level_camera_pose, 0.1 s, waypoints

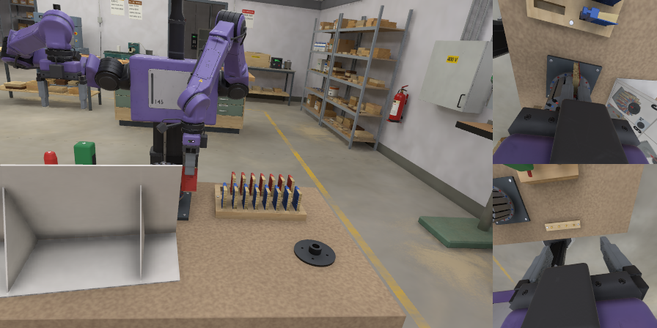R -523 226 952, 0 100 0, -98 0 -19, 94. L -136 384 910, -2 100 0, 13 0 -99, 11. Base. Camera 515, 4 36 93, 99 -10 0
R369556488500600500402500481094 L466596477498600500513500401011 B500500500

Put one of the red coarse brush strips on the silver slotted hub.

L466599477498600500513500401000
